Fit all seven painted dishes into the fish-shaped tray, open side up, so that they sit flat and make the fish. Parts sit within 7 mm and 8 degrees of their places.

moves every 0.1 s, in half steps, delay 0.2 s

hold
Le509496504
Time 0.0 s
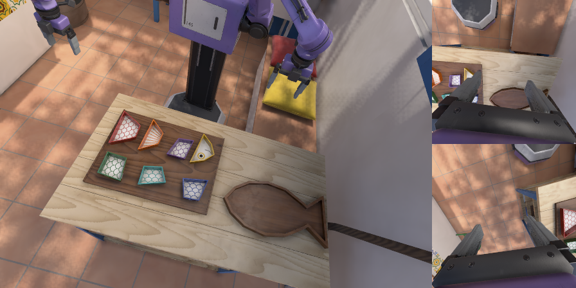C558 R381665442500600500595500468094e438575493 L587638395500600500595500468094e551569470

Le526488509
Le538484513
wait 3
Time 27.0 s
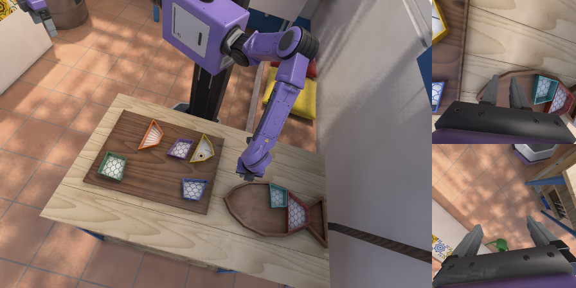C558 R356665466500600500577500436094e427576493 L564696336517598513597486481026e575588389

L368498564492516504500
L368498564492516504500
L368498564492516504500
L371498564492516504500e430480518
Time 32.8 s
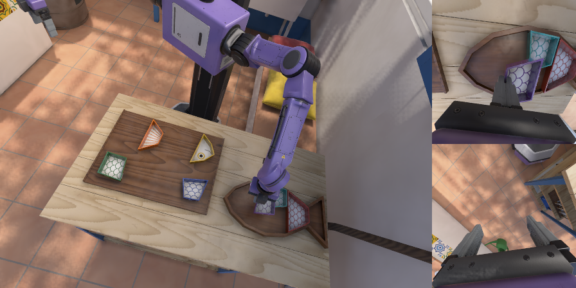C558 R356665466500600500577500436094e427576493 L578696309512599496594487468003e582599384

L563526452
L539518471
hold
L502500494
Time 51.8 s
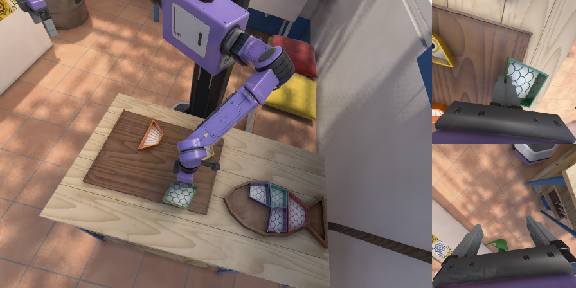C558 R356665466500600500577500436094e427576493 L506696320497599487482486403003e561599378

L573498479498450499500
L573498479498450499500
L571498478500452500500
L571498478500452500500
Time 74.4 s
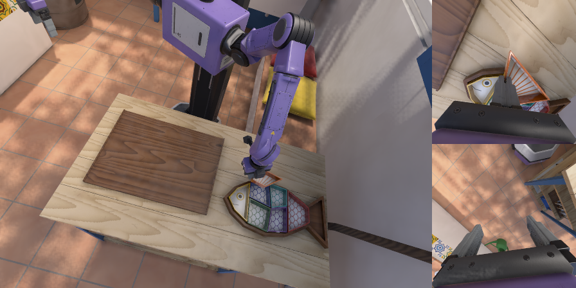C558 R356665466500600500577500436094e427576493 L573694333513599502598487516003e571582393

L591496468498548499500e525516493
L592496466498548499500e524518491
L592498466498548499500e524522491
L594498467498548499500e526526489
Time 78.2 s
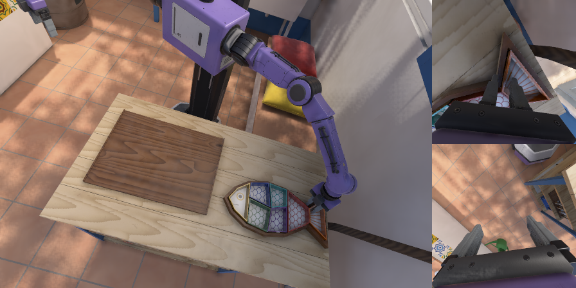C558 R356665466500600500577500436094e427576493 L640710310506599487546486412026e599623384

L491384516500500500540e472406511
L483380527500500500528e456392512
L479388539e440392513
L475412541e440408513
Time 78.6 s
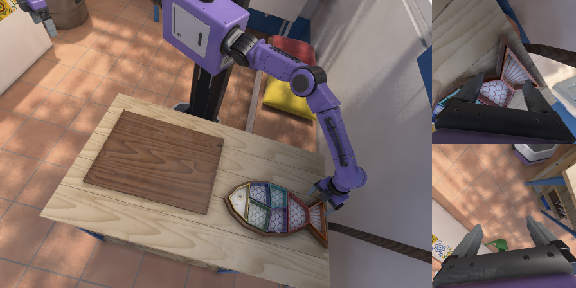C558 R356665466500600500577500436094e427576493 L639695311506599487546486412094e597614386

L479436539e446430512
L485464526
L492484514
hold
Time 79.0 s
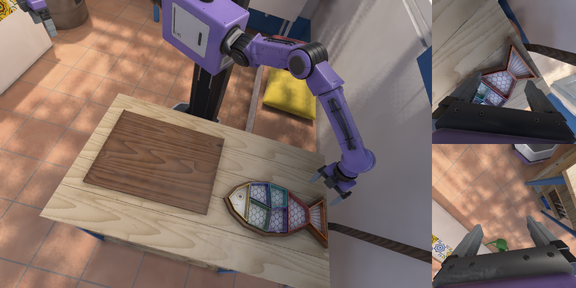C558 R356665466500600500577500436094e427576493 L636682316506599486546485413094e588597388

hold
hold
hold
hold
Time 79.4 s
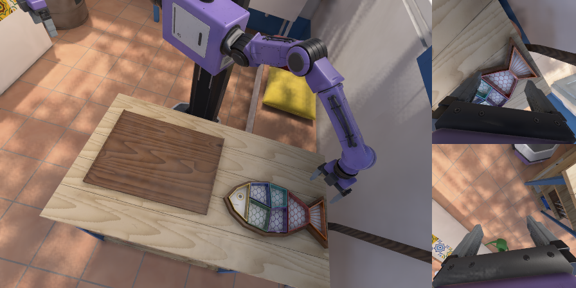C558 R356665466500600500577500436094e427576493 L635680318506599487546486412094e586594389

hold
hold
hold
hold
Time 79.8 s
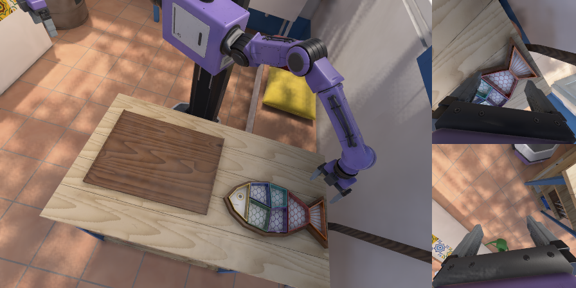C558 R356665466500600500577500436094e427576493 L635680318506599487546486412094e586595389

hold
hold
hold
hold
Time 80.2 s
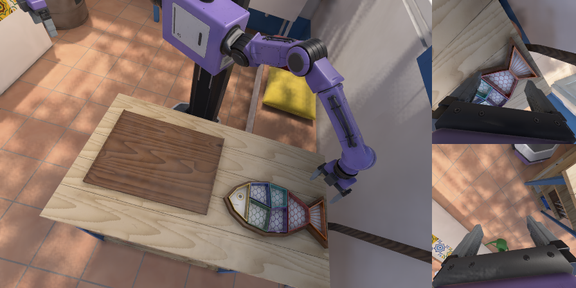C558 R356665466500600500577500436094e427576493 L635680318506599487546486412094e586595389

done
